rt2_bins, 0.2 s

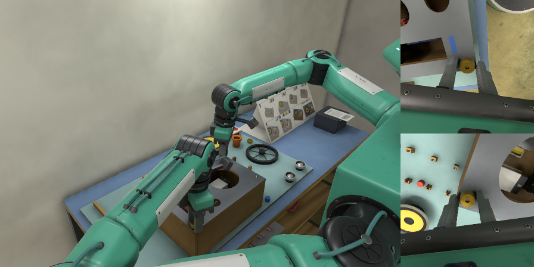R 552 -6 142, 0 0 -100, -51 86 0, 31. L 403 262 143, 0 0 -100, -94 34 0, 31. Base. Camera 15 618 716, 62 -59 -51, -69 -72 0

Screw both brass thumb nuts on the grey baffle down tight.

0 128 127 129 128 128 174 184 128 128 127 128 128 175 182 128 128 128
